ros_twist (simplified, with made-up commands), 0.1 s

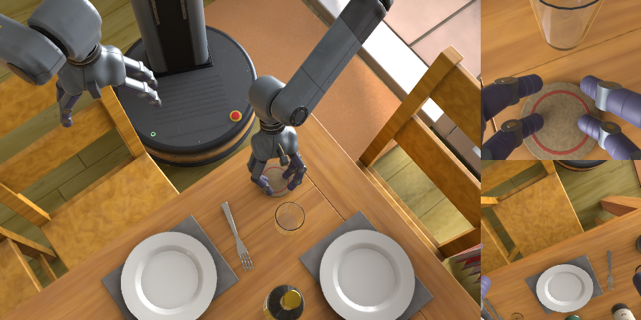R 509 -162 388, 0 0 -100, 0 100 0, 151, tips 22 -87 176, 22 87 176, -22 87 176, -22 -87 176. L 648 167 36, 50 0 -86, 0 -100 0, 36, tips 22 28 176, 22 -28 176, -22 -27 176, -22 28 176. Camera 989 -24 1282, -32 8 -94, 24 97 1

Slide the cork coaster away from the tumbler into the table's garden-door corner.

right_twist: {linear: {x: 0.000, y: 0.000, z: 0.000}, angular: {x: 0.00, y: 0.00, z: 0.00}}
right_gripper: {position: 0.151}
right_thumb: {thumb_x: 0.000, thumb_y: 0.000, thumb_z: 0.000}
right_index: {index_x: 0.000, index_y: 0.000, index_z: 0.000}
right_middle: {middle_x: 0.000, middle_y: 0.000, middle_z: 0.000}
right_ring: {ring_x: 0.000, ring_y: 0.000, ring_z: 0.000}
left_twist: {linear: {x: -0.054, y: 0.139, z: -0.008}, angular: {x: 0.00, y: 0.00, z: 0.00}}
left_gripper: {position: 0.037}
left_thumb: {thumb_x: 0.000, thumb_y: 0.000, thumb_z: 0.000}
left_index: {index_x: 0.000, index_y: 0.000, index_z: 0.000}
left_middle: {middle_x: 0.000, middle_y: -0.015, middle_z: 0.008}
left_ring: {ring_x: 0.000, ring_y: 0.000, ring_z: 0.000}
